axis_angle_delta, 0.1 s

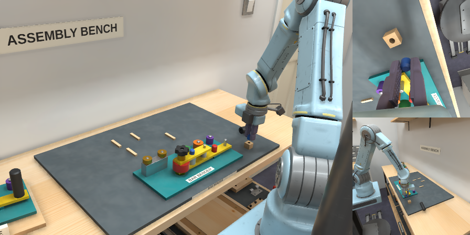R 368 -262 79, 1 0 -100, -98 21 -1, 15. Base. Camera -161 614 622, 64 -63 -44, -68 -73 5

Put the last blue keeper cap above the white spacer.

position: 1.4 5.3 1.5; rotation: 0.00 0.00 1.00 3.5; gripper: 0.7
base: 0.0 0.0 0.0
